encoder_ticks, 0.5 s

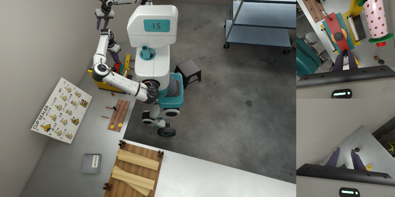R joints -26 109 54 108 -81 83 -86, 483 -382 311, 50 0 -87, -75 -50 -43, 46. L joints 120 -7 -93 83 -59 87 -28, 339 -116 225, 0 -1 -100, 89 -45 0, 17. Torso joints 252. Base. Camera -50 710 1209, 11 -45 -89, -99 -6 -9
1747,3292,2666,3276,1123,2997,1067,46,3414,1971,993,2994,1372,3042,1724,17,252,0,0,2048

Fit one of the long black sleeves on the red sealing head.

1747,3292,2666,3276,1123,2997,1067,46,3410,1972,989,3000,1367,3035,1727,0,252,0,0,2048
